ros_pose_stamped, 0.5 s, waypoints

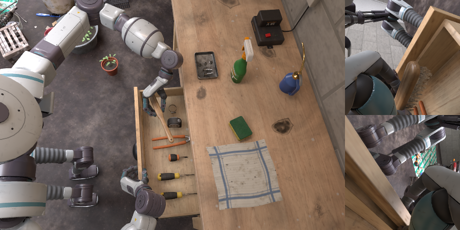R 487 -79 85, 27 65 -71, -96 19 -20, 14, tips 17 37 152, 33 71 155, 6 71 153. L 592 194 123, 15 -64 -76, 97 24 0, 19, tips 21 -37 153, 29 -75 154, 6 -78 154. Camera 589 -283 1217, 6 38 -92, 99 -10 2
right_pose: {position: {x: 0.4872, y: -0.0792, z: 0.0845}, orientation: {x: -0.617, y: 0.688, z: 0.164, w: 0.346}}
right_gripper: {position: 0.0137}
right_thumb: {thumb_x: 0.0172, thumb_y: 0.0371, thumb_z: 0.1520}
right_index: {index_x: 0.0329, index_y: 0.0710, index_z: 0.1553}
right_middle: {middle_x: 0.0058, middle_y: 0.0714, middle_z: 0.1532}
left_pose: {position: {x: 0.5921, y: 0.1937, z: 0.1225}, orientation: {x: 0.577, y: 0.738, z: -0.216, w: 0.273}}
left_gripper: {position: 0.0191}
left_thumb: {thumb_x: 0.0214, thumb_y: -0.0367, thumb_z: 0.1525}
left_index: {index_x: 0.0291, index_y: -0.0747, index_z: 0.1542}
left_middle: {middle_x: 0.0057, middle_y: -0.0777, middle_z: 0.1541}

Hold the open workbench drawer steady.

right_pose: {position: {x: 0.4905, y: -0.0788, z: 0.0811}, orientation: {x: -0.614, y: 0.689, z: 0.161, w: 0.350}}
right_gripper: {position: 0.0000}
right_thumb: {thumb_x: 0.0265, thumb_y: 0.0691, thumb_z: 0.1400}
right_index: {index_x: 0.0287, index_y: 0.0461, index_z: 0.1442}
right_middle: {middle_x: 0.0061, middle_y: 0.0615, middle_z: 0.1490}
left_pose: {position: {x: 0.5911, y: 0.1937, z: 0.0370}, orientation: {x: 0.580, y: 0.736, z: -0.213, w: 0.276}}
left_gripper: {position: 0.0041}
left_thumb: {thumb_x: 0.0245, thumb_y: -0.0683, thumb_z: 0.1407}
left_index: {index_x: 0.0290, index_y: -0.0527, index_z: 0.1452}
left_middle: {middle_x: 0.0059, middle_y: -0.0658, middle_z: 0.1492}
